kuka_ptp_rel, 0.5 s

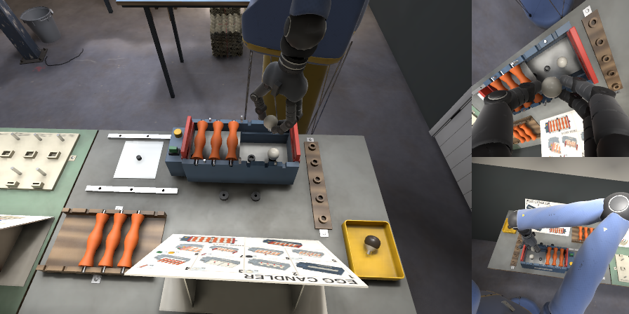R joints 120 11 -109 127 -71 17 130, 528 29 1034, 5 -15 -99, 30 94 -13, 30, tips 0 -27 176, 15 26 178, -15 26 178. Torso joints 692. Base. Camera 1013 112 1570, -52 -20 -83, -34 94 -2

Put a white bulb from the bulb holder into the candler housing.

PTP_REL {A1 -3.61, A2 -3.98, A3 -10.12, A4 -0.50, A5 2.33, A6 -7.99, A7 3.54}
GRIP(15.6)
SET_torso({t1 -1.0})
